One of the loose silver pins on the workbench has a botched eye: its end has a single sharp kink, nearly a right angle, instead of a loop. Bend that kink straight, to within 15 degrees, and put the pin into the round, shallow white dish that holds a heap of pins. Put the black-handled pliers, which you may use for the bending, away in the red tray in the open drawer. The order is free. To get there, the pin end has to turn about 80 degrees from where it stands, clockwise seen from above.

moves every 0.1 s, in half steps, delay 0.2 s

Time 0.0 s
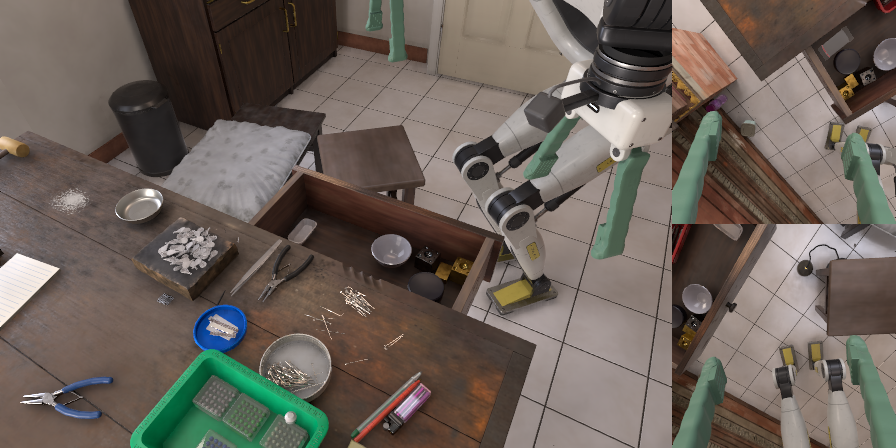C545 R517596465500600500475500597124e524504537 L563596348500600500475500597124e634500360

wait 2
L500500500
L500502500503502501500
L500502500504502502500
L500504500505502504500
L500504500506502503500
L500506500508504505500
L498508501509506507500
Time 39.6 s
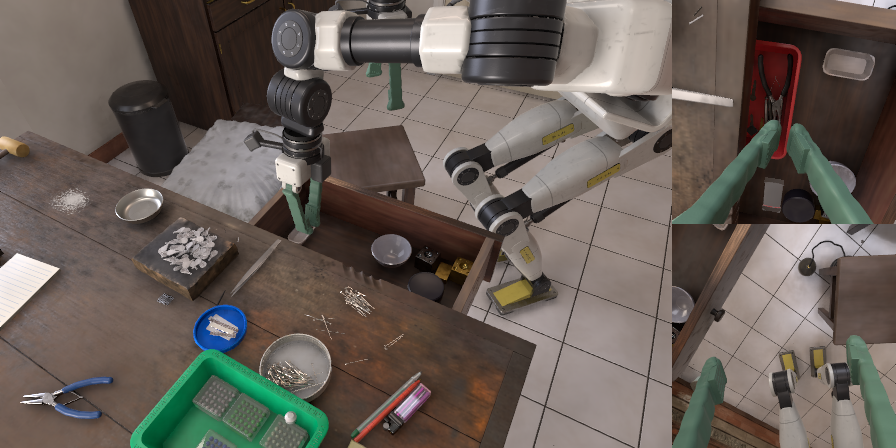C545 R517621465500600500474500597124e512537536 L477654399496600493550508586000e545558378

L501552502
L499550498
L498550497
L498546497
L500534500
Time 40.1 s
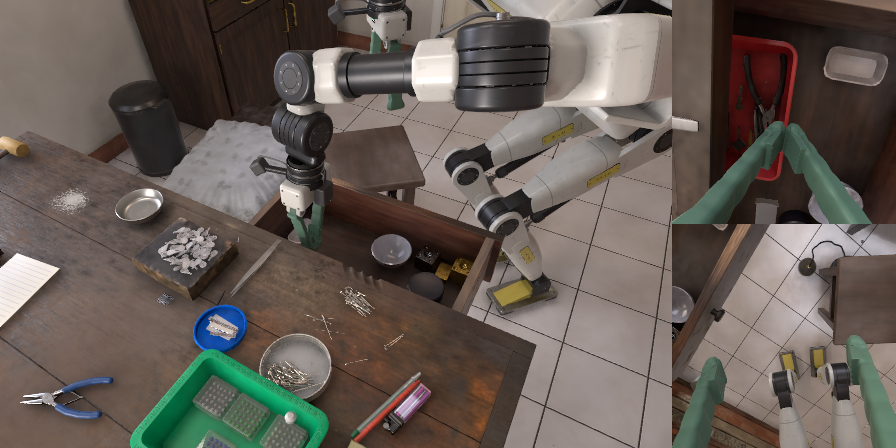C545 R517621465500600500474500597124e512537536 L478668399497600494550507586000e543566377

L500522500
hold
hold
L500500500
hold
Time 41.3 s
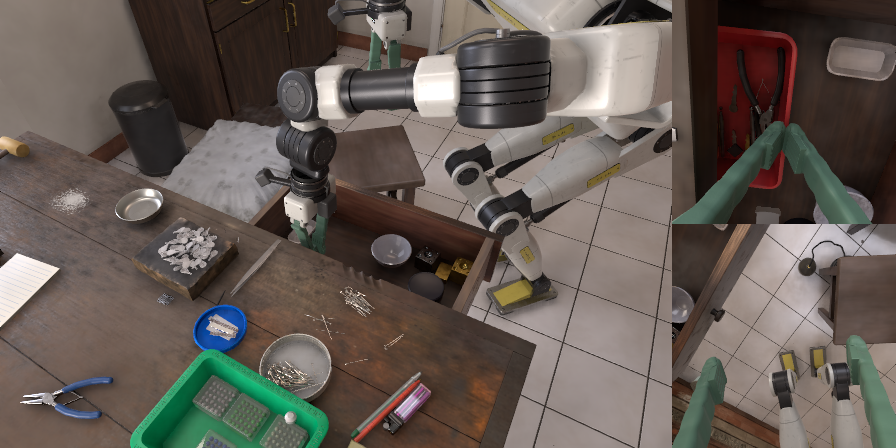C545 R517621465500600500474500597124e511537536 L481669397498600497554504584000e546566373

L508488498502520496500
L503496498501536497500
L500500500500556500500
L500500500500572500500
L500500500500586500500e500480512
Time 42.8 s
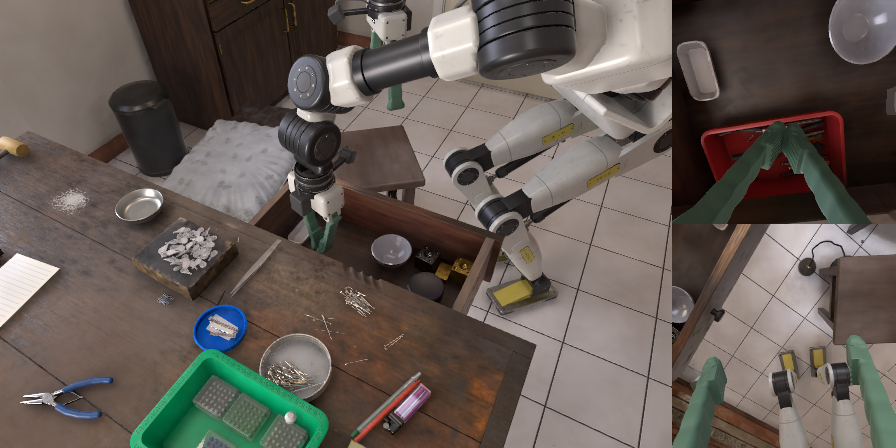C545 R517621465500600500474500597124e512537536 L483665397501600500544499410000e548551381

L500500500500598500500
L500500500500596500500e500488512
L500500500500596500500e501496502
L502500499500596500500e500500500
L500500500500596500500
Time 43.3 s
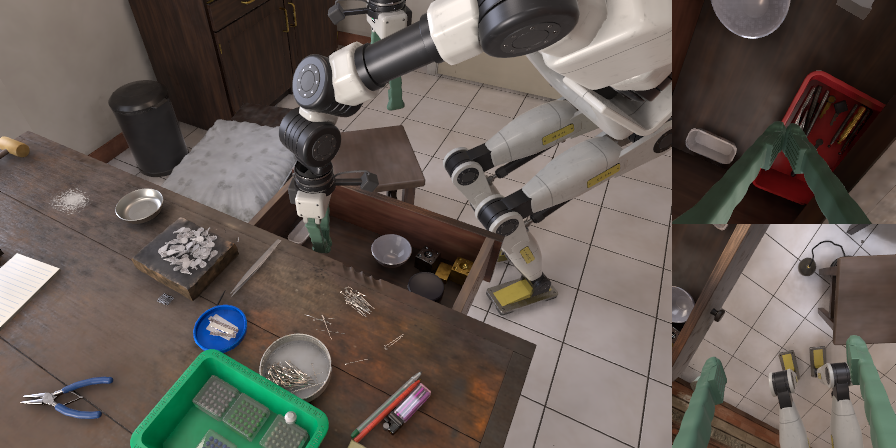C545 R517621465500600500474500597124e512537536 L483665397500600500464500407000e548547384

L500500500500596500500
L498498501500594500500e501504495
L499500498500590500500e501514483
L499500498500584500500e501520478
L500500500500570500500e501522478
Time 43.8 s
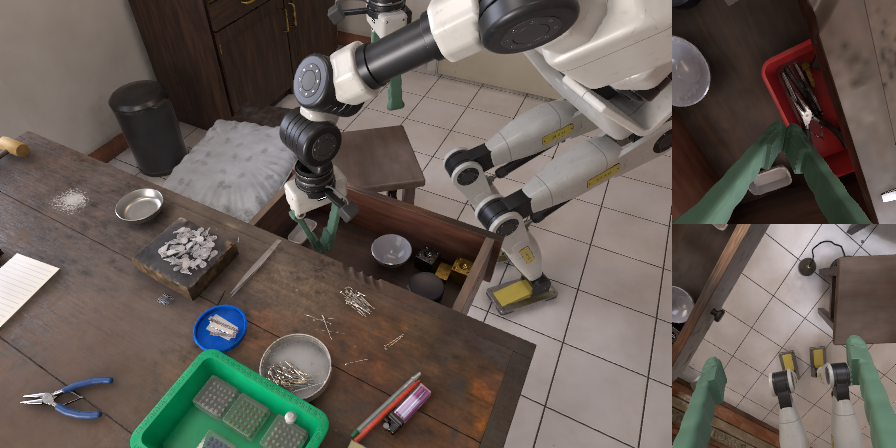C545 R517621465500600500474500597124e512537536 L483664397500600500405500469000e548547383

L503502501500552500510e499526479
L503504494496532500500
L506508487489516504523e503508489
L510512478480510509500e506512483
L512518470473510514520e507518477
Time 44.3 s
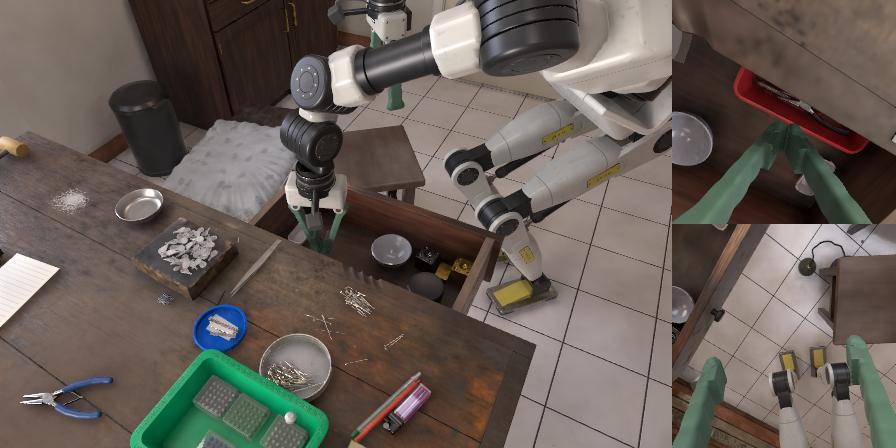C545 R517621465500600500474500597124e512537536 L484665395498600496402499520015e549552379

L512522465471510515500e506520478
L513522467473510514505e503520482
L507520473480506509500e501522483
L502522480e497526488
L497522483497502502500e499526487
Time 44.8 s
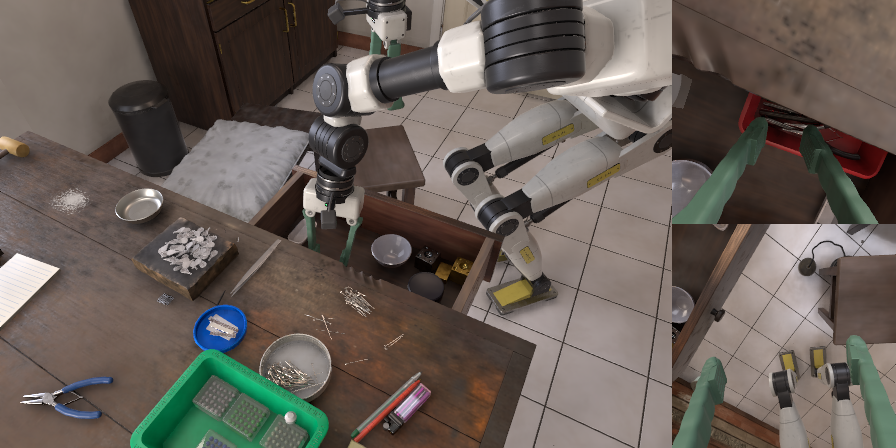C545 R517621465500600500474500597124e511537536 L487670387486596476404493529036e550557373

L495524484e499526487
L496520489e499528487
L498514492e500524488
Le499516494
L499502498
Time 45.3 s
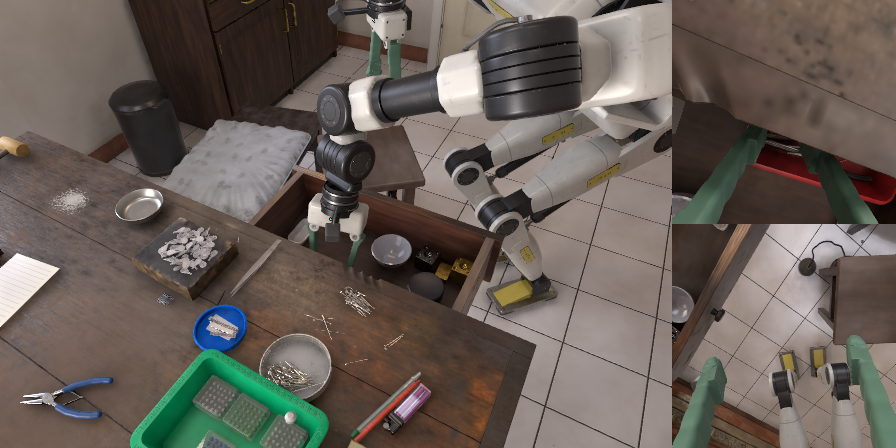C545 R517621465500600500474500597124e511537536 L486676384484595474405493530036e550564370

hold
hold
L500500500498500497500
L500500500493500492500
L497500499490500487500
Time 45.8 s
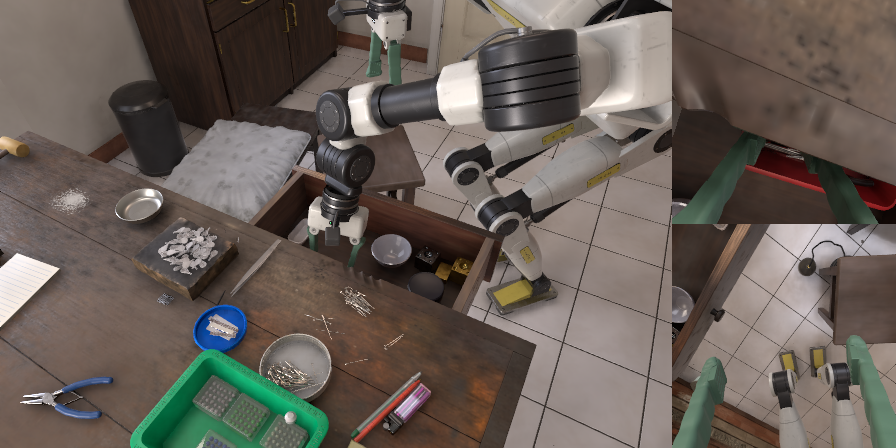C545 R517621464500600500475500597124e511537536 L486676383485595473405493530036e549565370

L497500499488502484500
L497500499485502483500
L497498499484502481500
L497498499484502481500
L497500499484502481500
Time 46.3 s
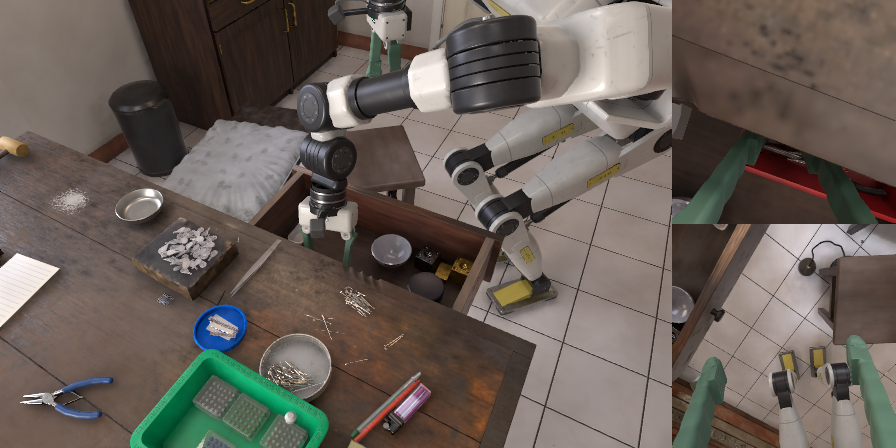C545 R517621465500600500474500597124e512537536 L485676383498593462406511531036e540566383

L499500498485502483500e464506568
L499498498485502483500
L497496499485502483500e468514572
L497498499485502483500
L497500499487502487500
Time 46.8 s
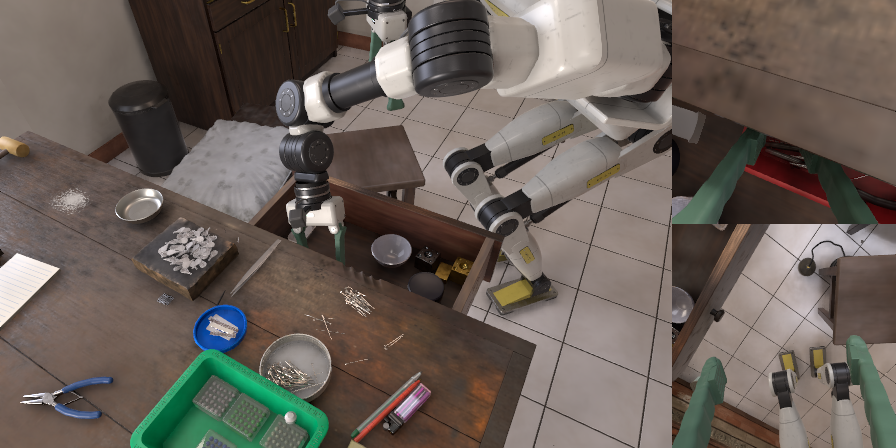C545 R517621465500600500475500597124e512537536 L485676382512586450410530530036e531569401

L497500499492502491500e484514544
hold
hold
hold
L500502500499500498500
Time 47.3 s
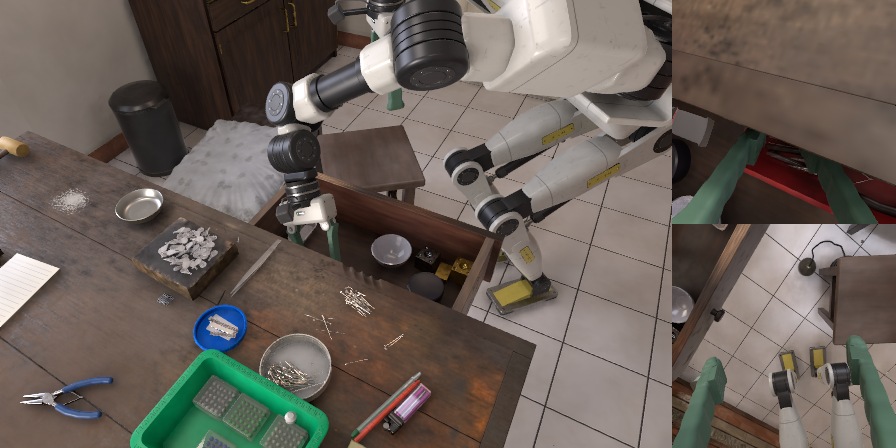C545 R517621465500600500474500597124e512537536 L484676382517582445412538529036e528572410

hold
hold
L502500499
L502504499
L500508500
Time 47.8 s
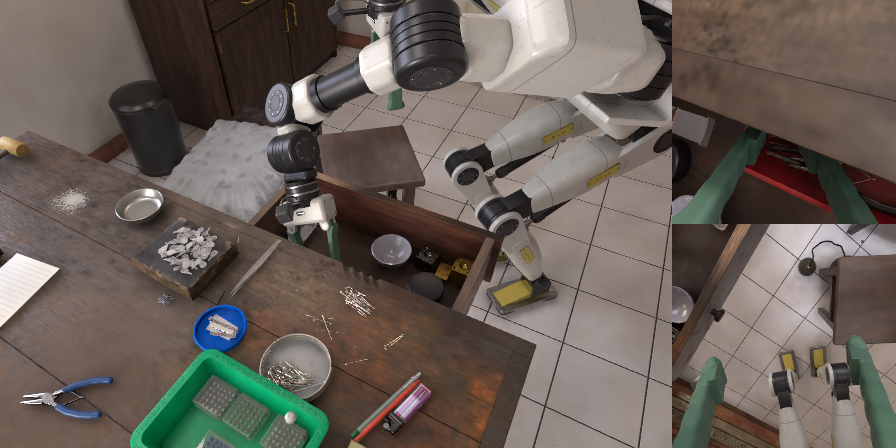C545 R517621465500600500474500597124e512537536 L484676382518581444413539529036e528572411

L500508500
L500506500
L502506499
hold
hold
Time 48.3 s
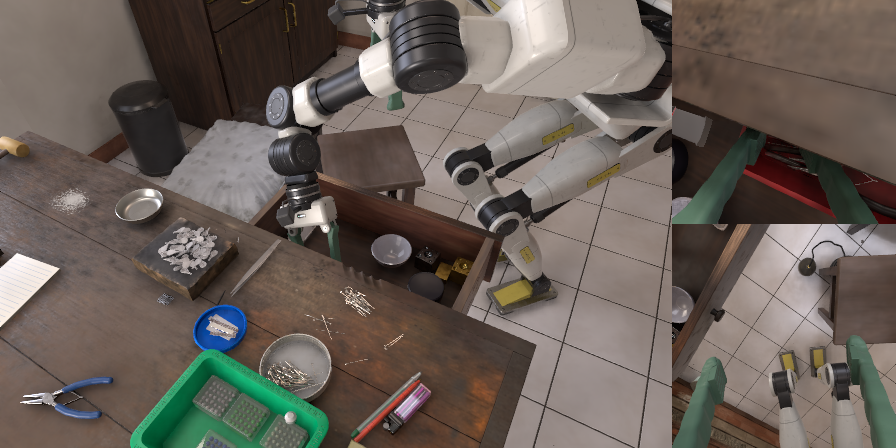C545 R517621465500600500474500597124e512537536 L484678382518581444413539529036e527573411

hold
L500502500
hold
L500504500
hold
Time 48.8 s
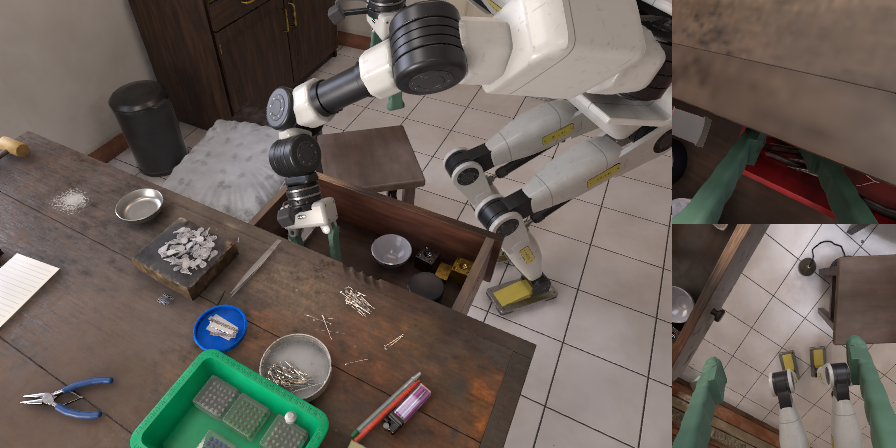C545 R517621465500600500474500597124e512537536 L485678382518581444413539529036e527574410

hold
L500500500
L500496500
L500490500
L502488499
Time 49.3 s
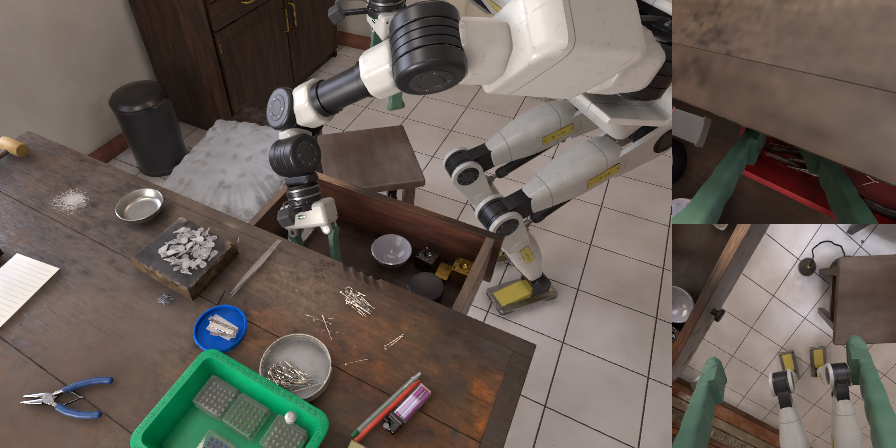C545 R517621465500600500474500597124e512537536 L484678382518581445413539529036e527573410

L506492499
L510496497
L509498495
L507500496
hold
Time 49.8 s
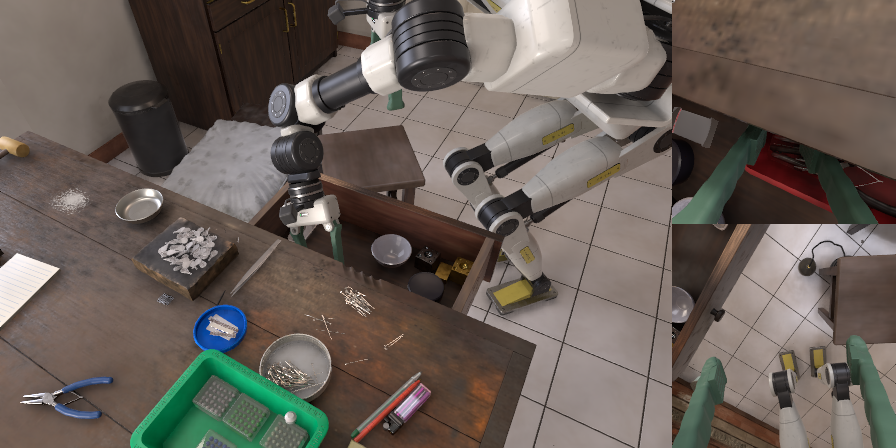C545 R517621465500600500474500597124e512537536 L486676381518581444413539529036e528571409

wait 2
L500502500
L500504500
L502506499
L502506499
hold
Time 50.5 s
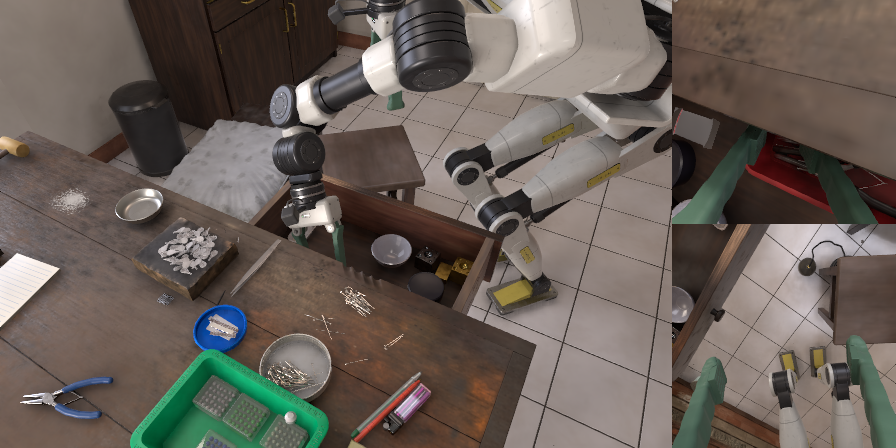C545 R517621465500600500474500597124e512537536 L487676381518581444413539529036e528571408

L500504500
hold
hold
hold
hold
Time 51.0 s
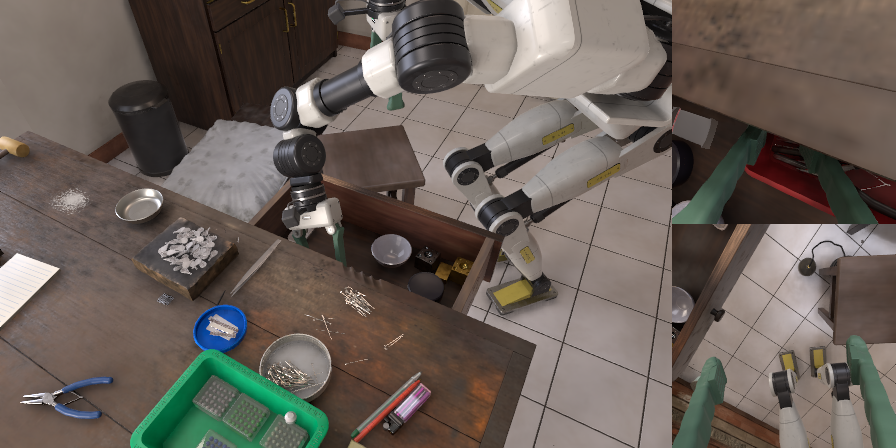C545 R517621465500600500474500597124e512537536 L487677381518581444413539529036e528572408

L498502501
hold
L497502502
L497502502
L497502502
hold
L497502502
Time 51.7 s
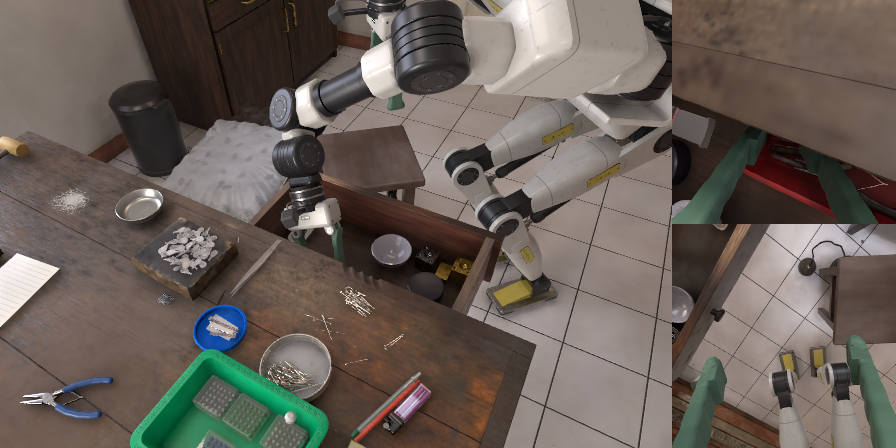C545 R517621465500600500474500597124e512537536 L486678382518581444413539529036e528573409

L496502500
hold
L498502501
hold
hold
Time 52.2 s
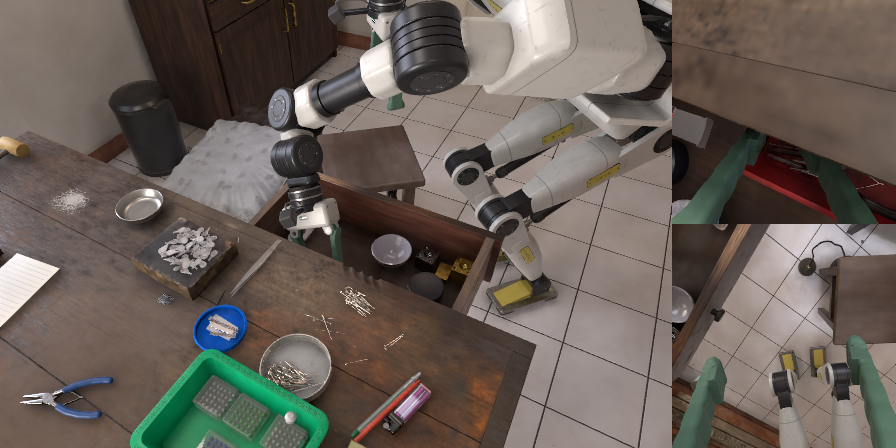C545 R517621465500600500474500597124e512537536 L485678382518581444413539529036e528573410

hold
L500500500
L500496500
L500492500
L500488500501500502500
L500488500502500503500
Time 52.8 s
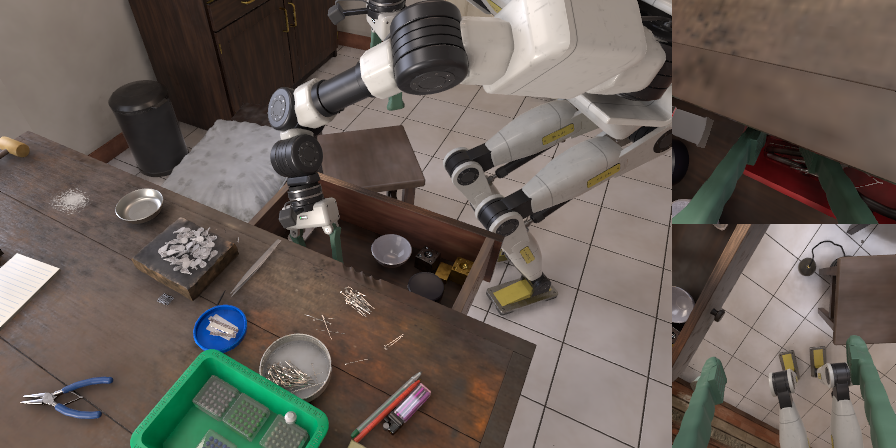C545 R517621465500600500474500597124e512537536 L485677382518581444413539529036e528573410

L500488500504500507500
L501488502506500510500
L500488504508500514500
L500490504508500514500
L501494502506500510500
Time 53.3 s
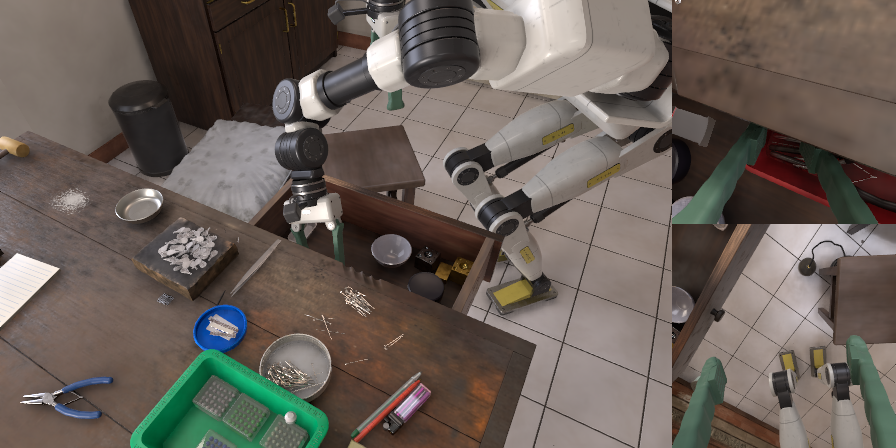C545 R517621465500600500475500597124e511537536 L485674382510585449410530531036e531566403

L499496503
hold
hold
hold
L502506496504498502495
L504512495508498505487
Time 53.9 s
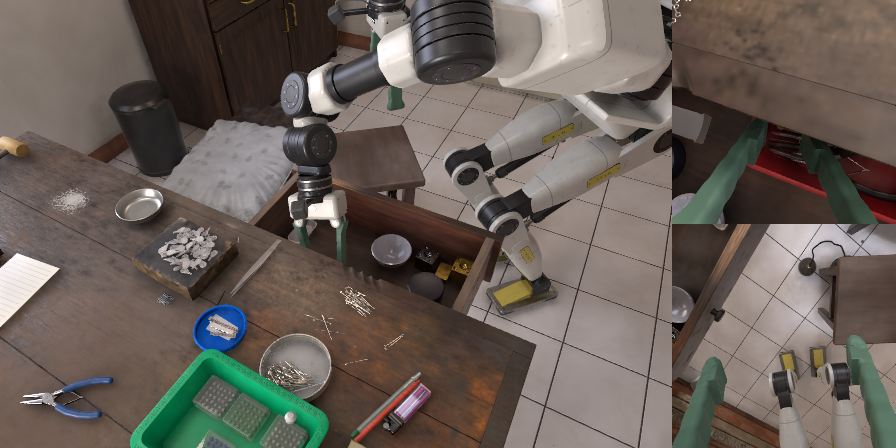C545 R517621465500600500474500597124e511537536 L485673383507586450409526532036e533564399

L506516494513498506500
L506518494514498508483
L507518491514498508500
L506516494513498506500
L502514496509498504500
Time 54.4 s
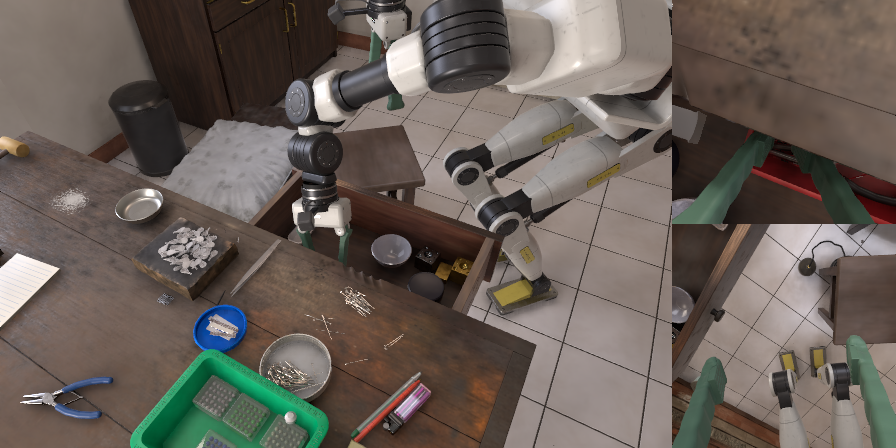C545 R517621465500600500474500597124e511537536 L487677381504591458407518532017e537564388

L502512499504500502500
L500510500
L500508500
L500506500
L500506500
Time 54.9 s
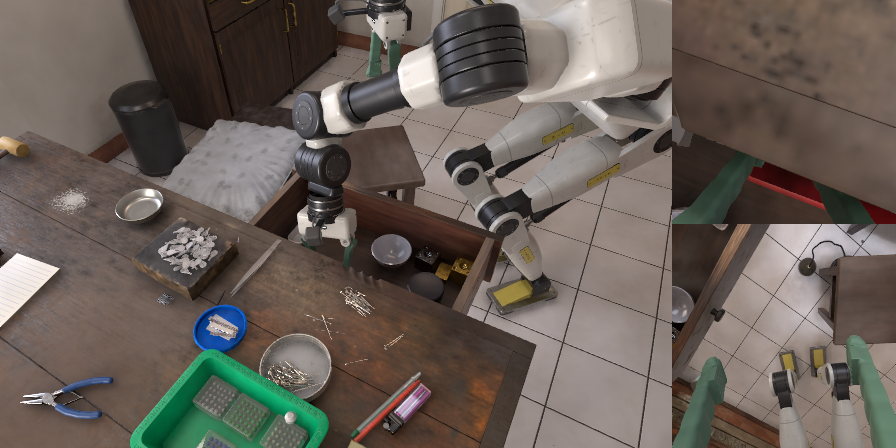C545 R517621465500600500474500597124e512537536 L487680381501593463406514532017e539565385

hold
hold
hold
hold
L500502500
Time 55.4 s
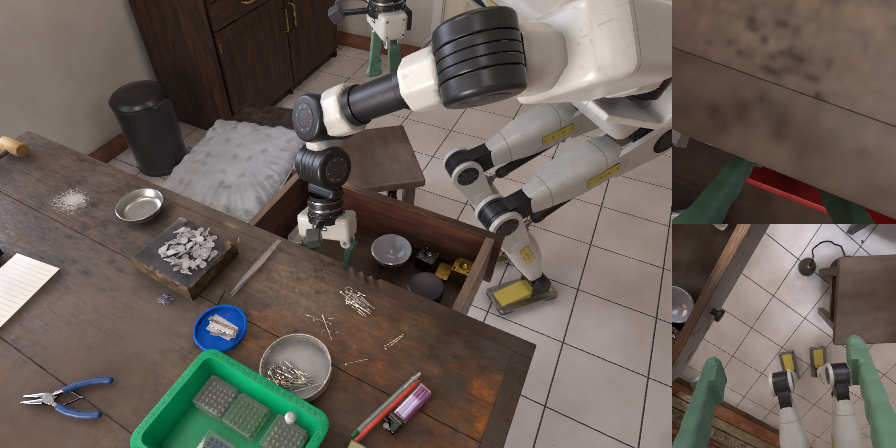C545 R517621465500600500474500597124e512537536 L487681381501593463406514532017e539565385

L498502501
L497502502
L494502501
L492502502
L492502502
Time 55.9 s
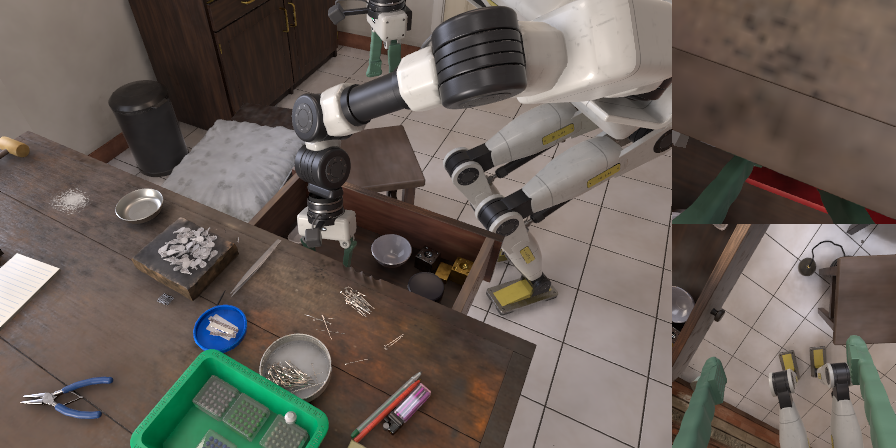C545 R517621465500600500474500597124e512537536 L487681381501593463406514532017e539566385

L493502504
L492502502
L492500502
L494500501
L494500501
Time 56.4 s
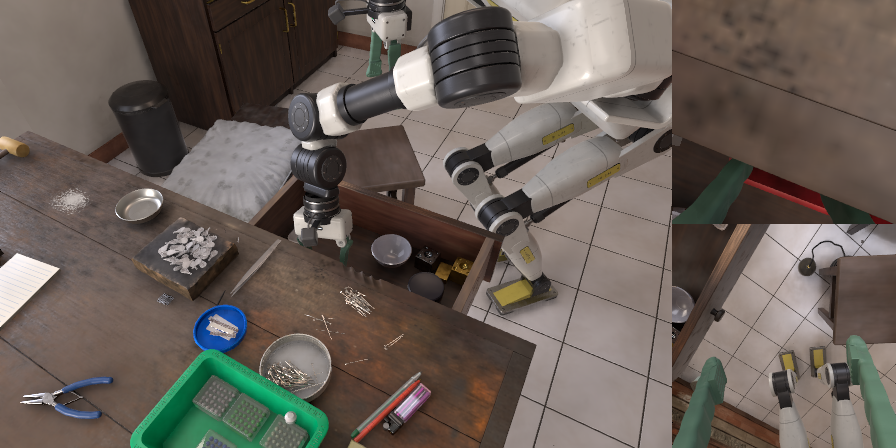C545 R517621465500600500474500597124e512537536 L485681382501593463406514532017e538566387

L494500501
L494500501
L495500503
L495500503
L495500503
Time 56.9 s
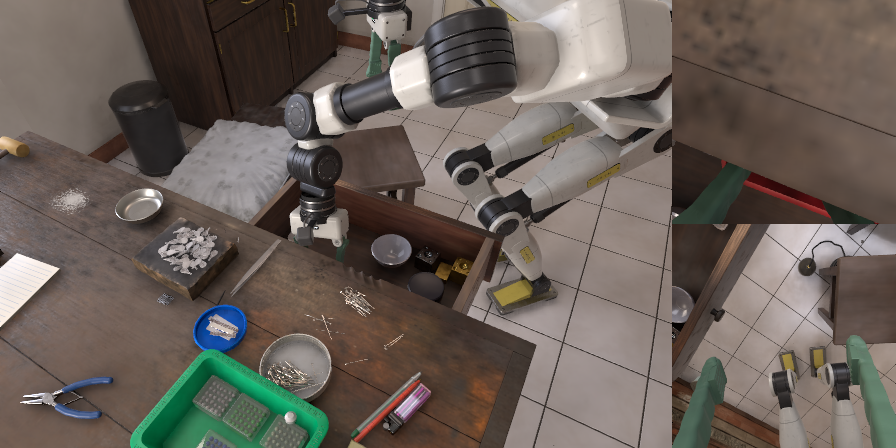C545 R517621465500600500474500597124e512537536 L483681382501593463406514532017e537567388

hold
hold
hold
L500498500
L501494502
L503488505503500501500
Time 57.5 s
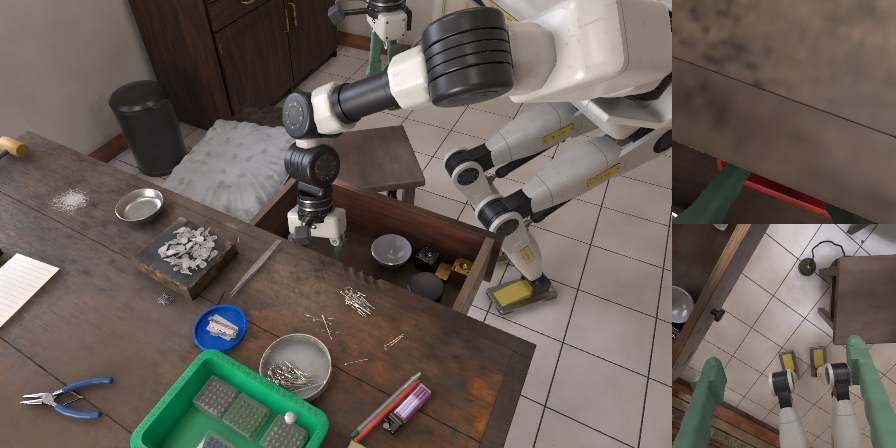C545 R517621465500600500474500597124e512537536 L483681383501593463406514532017e536567388

L504488507505498501504
L504490507513498502500
L505496509517498501507e521506453
L505498509523498503500
L506498510525498504504
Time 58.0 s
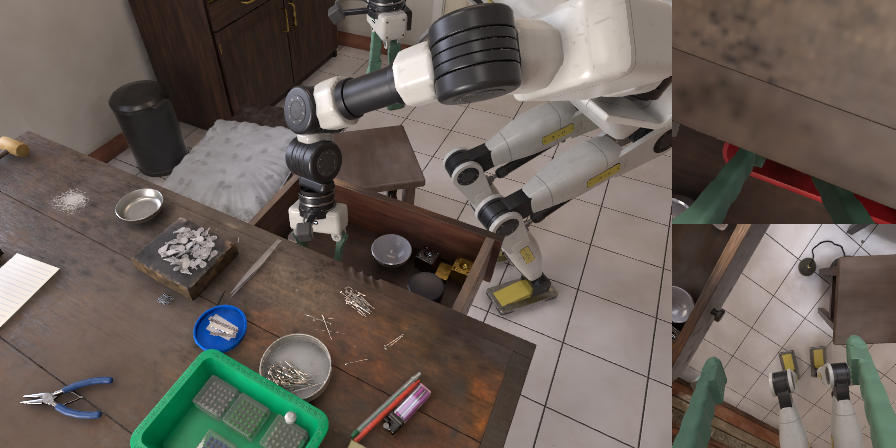C545 R517621465500600500475500597124e512537536 L483678384501595469406511532022e540566383

L502492511525498504500
L505498513524498505500
L505500509520498502500
L503500505514500501500
L499498503508500502500
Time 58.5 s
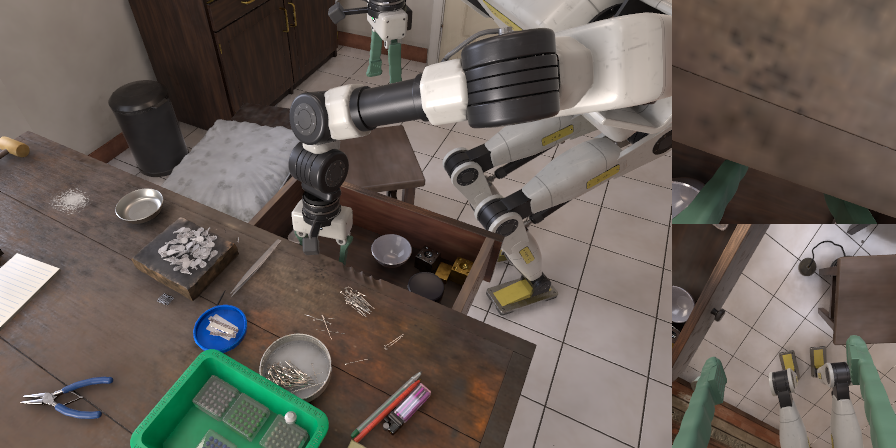C545 R517621465500600500475500597124e512538536 L485678387498600492405500531028e548567371

L500500500503500501503
L500500500
hold
hold
hold
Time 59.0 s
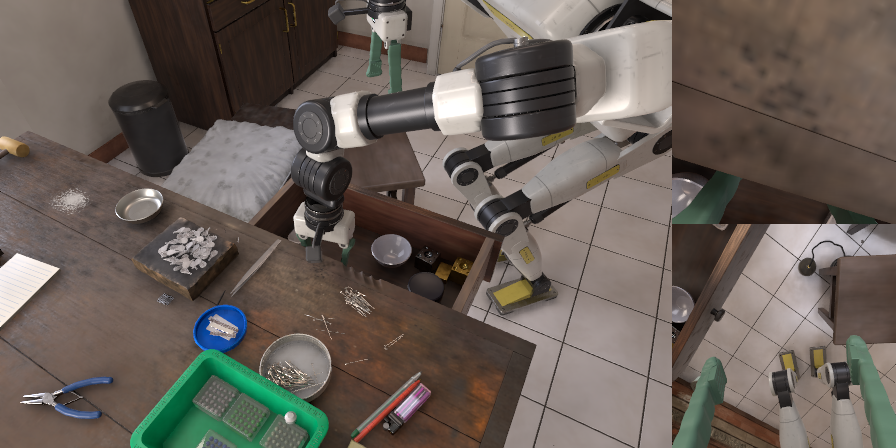C545 R517621465500600500474500597124e512538536 L485677388498600495405499532031e549567369

L500494500
L501486502e504502495
L503474505500498500500e507500491
L506464506500496500500e509494492
L507454508502490499500
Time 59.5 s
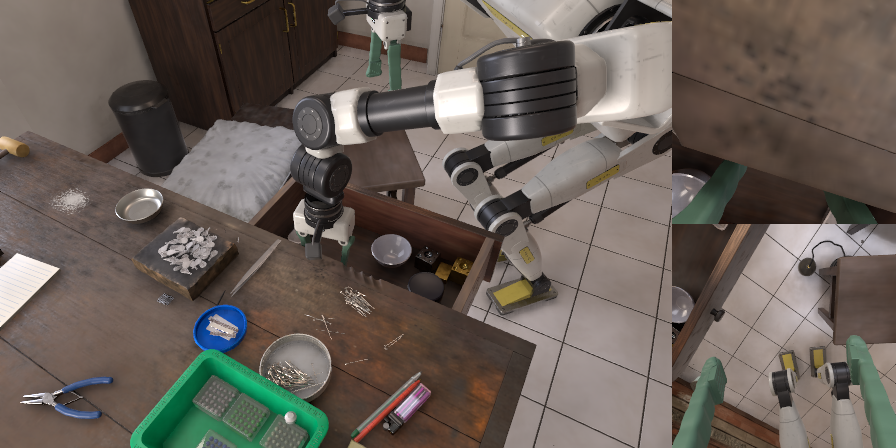C545 R517621465500600500474500597124e512538536 L485674388497600495405499531031e550567368

L508454509503482498500
L508452509505474497500e509470504
L510452508505466497497e511470503
L507456508503462498500
L506464506503462498494
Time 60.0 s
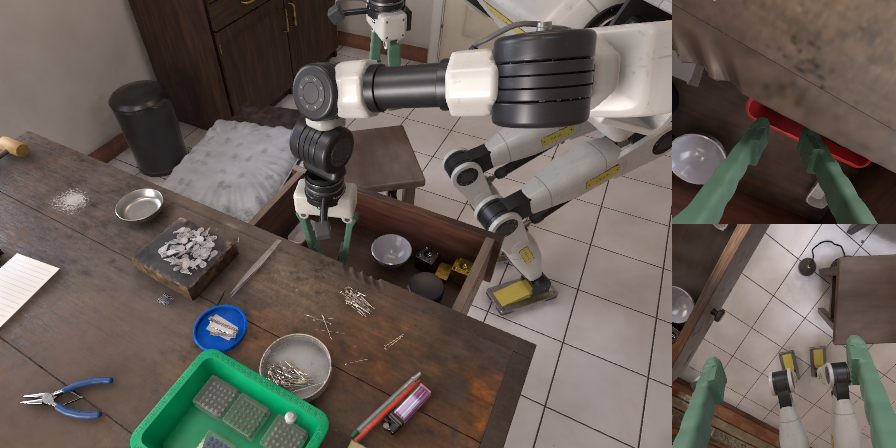C545 R517621465500600500475500597124e512538536 L487662390499600498401499512031e553561368

L505474504503462498500
L503484501502462499496
L501488502500464500500
L501490502500464500496
L500490500500462500500
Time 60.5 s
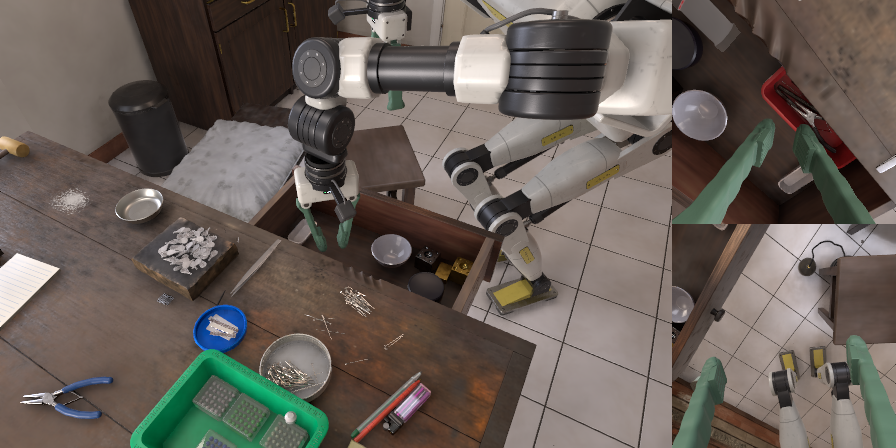C545 R517621465500600500474500597124e512538536 L488655391500600500403500477021e554560367

L500490500500462500496e501494502
L502490499500462500500e504480507
L503488501500462500497e502482508
L501490502500462500500e500492504
L500490500500462500500
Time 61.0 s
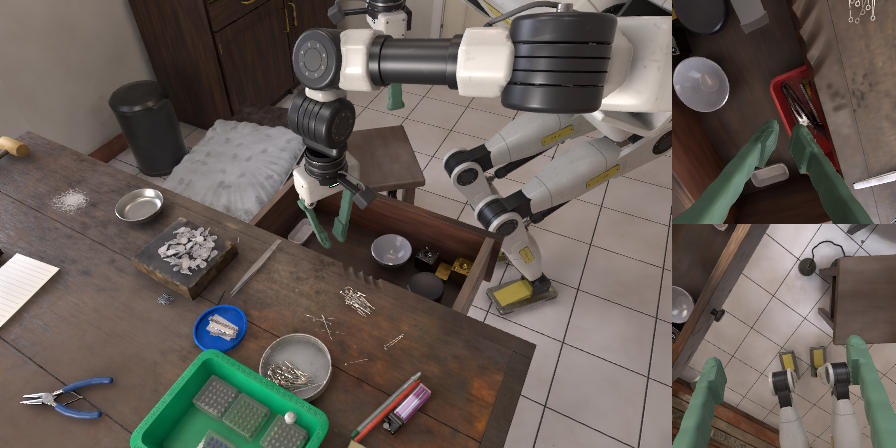C545 R517621465500600500474500597124e512538536 L489652391500600500417500444010e555557368

L500490500500462500500
L501490502500464500490
L501490502500466500500e502492503
L500490500500468500500e504482507
L500492500500474500500e503486505
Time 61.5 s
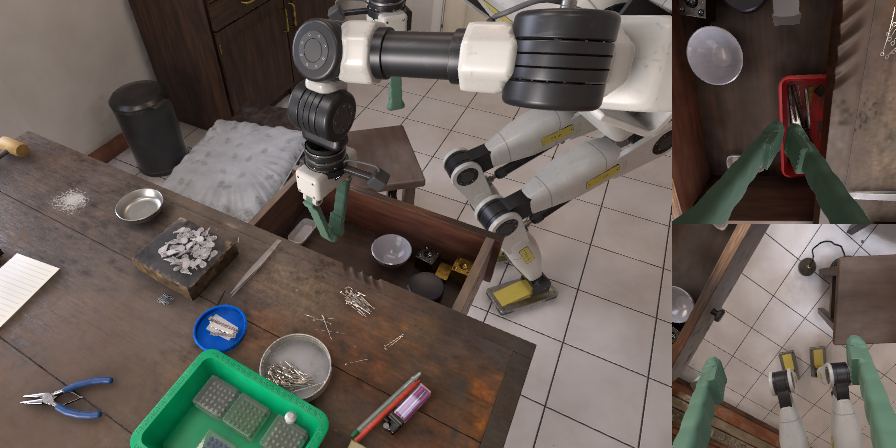C545 R517621465500600500474500597124e512538536 L489649392500600500442500419000e555557368

L503496501500482500500
hold
L500500500
hold
hold
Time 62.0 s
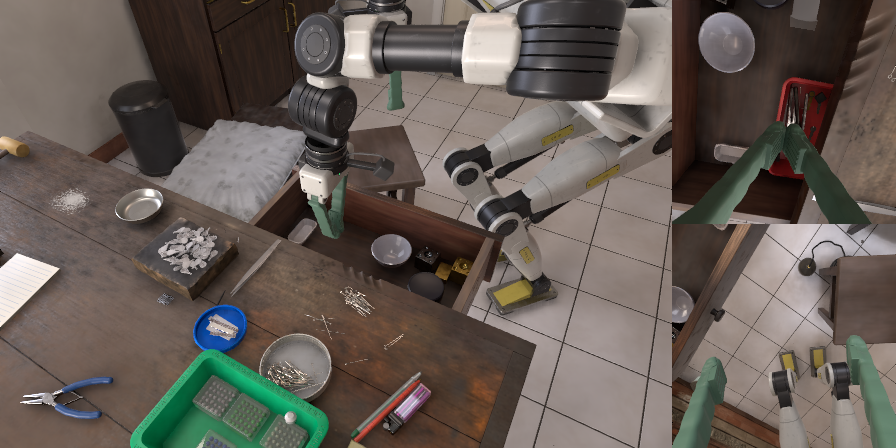C545 R517621465500600500474500597124e512538536 L489648392500600500453500411000e556555368

R492506495498504501496
R484514489497510499485e496506500
R471528482495520499500e495506503
R461538474491526501480e492508502
R454544469488530500500e482522501
R450546467488534500481
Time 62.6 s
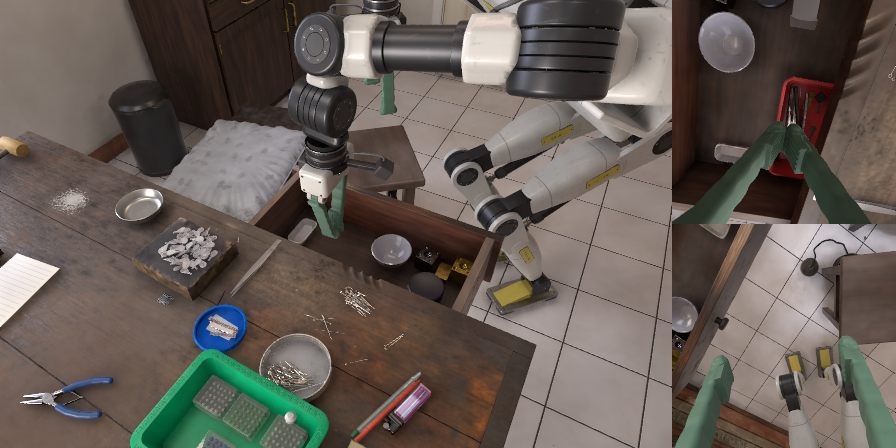C545 R512626462500600497485503599107e511539536 L489648392500600500453500412000e556555368

R448548468488534500500
R448548468488534500482
R448548468488534500500
R450548467487534501482
R450548467487534501500
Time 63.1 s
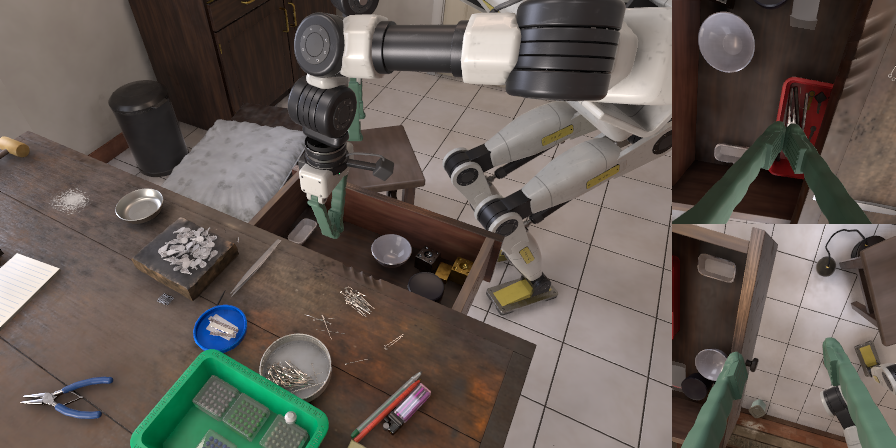C545 R497640452498599487519513597070e504550534 L489648392500600500453500412000e556555368

R448548468489534502485
R454546469489530502500
R461544474491526501495
R472538484494518501500
R486534492497510502500
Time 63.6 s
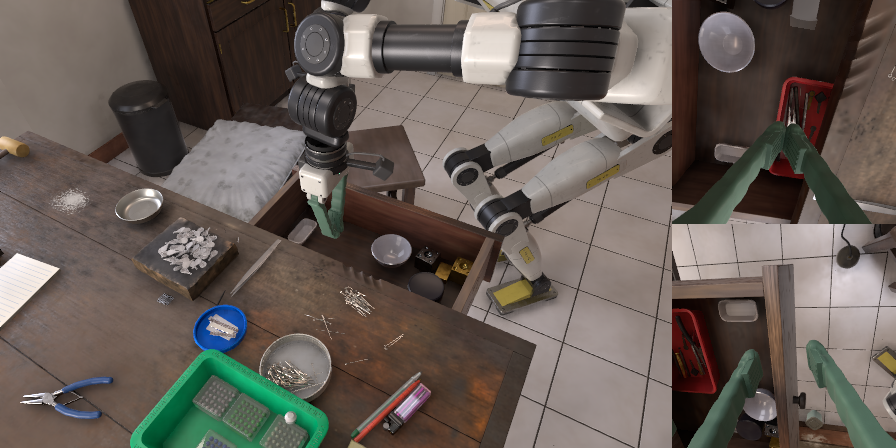C545 R486651445494598479544521587045e500562531 L489648392500600500453500412000e556555368

R495524496
R499514498498500501500
hold
hold
hold
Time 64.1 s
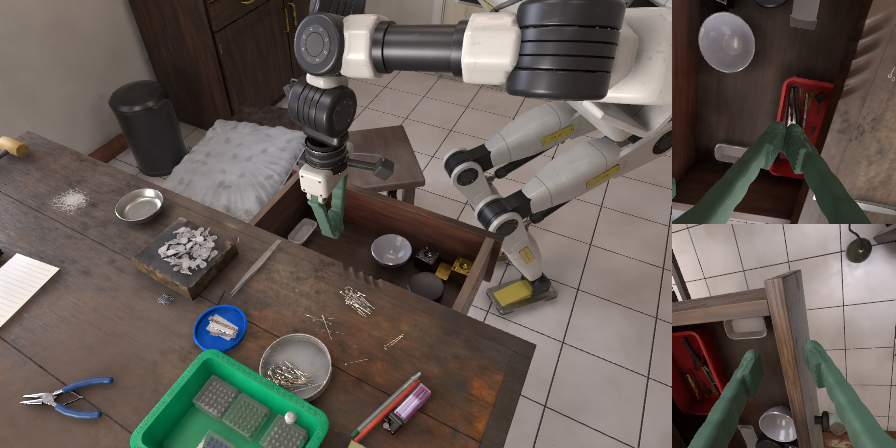C545 R483658443492597478549523584045e499566531 L489648392500600500453500412000e556555368

R500506500
R500512500
R501518502
R501520502
R500522500
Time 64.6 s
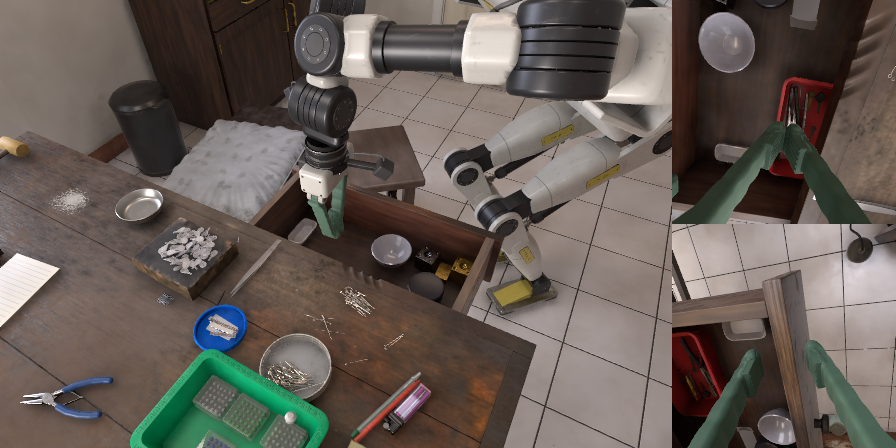C545 R483660443492597478549523584045e498568531 L489648392500600500453500412000e556555368

R500522500
R500518500
R500512500
R500506500
hold
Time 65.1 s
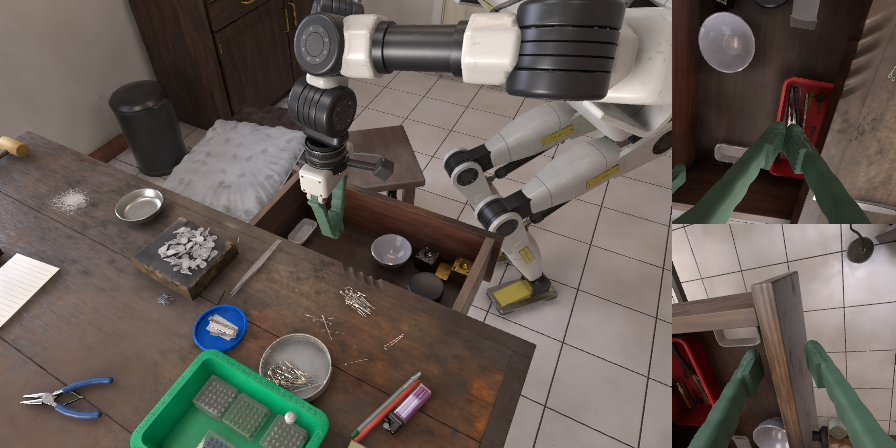C545 R483665443492597478549523584045e498571531 L489648392500600500453500412000e556555368

hold
R500500500500500500464
hold
hold
hold
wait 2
